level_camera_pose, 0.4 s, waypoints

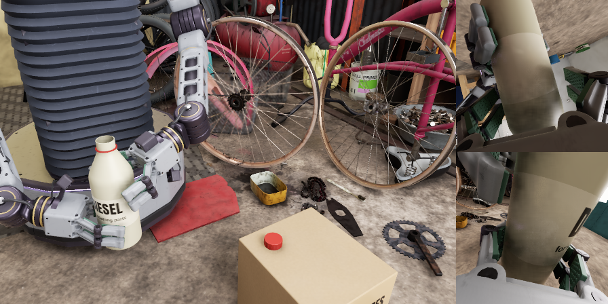R -220 501 599, 99 17 1, 0 1 -100, 79. L -232 414 592, -66 32 -68, 72 0 -70, 112. Camera 803, 0 49 87, 100 0 0
R445625400599517501500501400079 L442603398434532432572500430112

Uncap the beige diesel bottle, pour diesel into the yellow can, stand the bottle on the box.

R445625400599517501500501400068 L442604398434532432572500430068
